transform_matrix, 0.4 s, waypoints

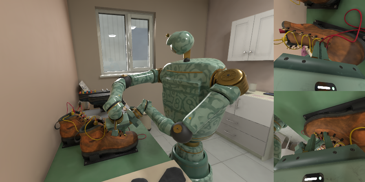R 494 -76 907, -26 -38 -89, 95 -29 -15, 28. L 462 -147 883, 79 -13 -60, -57 18 -80, 4. Base. Camera 710 511 1280, -47 -85 -22, -87 49 -3
right matrix: 0.202 0.945 -0.257 0.494 0.879 -0.291 -0.378 -0.076 -0.432 -0.149 -0.889 0.907; gripper: 0.028
left matrix: -0.208 -0.575 0.791 0.462 -0.976 0.177 -0.129 -0.147 -0.066 -0.799 -0.597 0.883; gripper: 0.004
base: 0.000 0.000 0.000

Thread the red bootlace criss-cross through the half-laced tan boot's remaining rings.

right matrix: 0.202 0.945 -0.257 0.489 0.879 -0.291 -0.378 -0.083 -0.432 -0.150 -0.889 0.889; gripper: 0.014
left matrix: -0.203 -0.564 0.800 0.468 -0.977 0.172 -0.127 -0.129 -0.066 -0.808 -0.586 0.881; gripper: 0.000
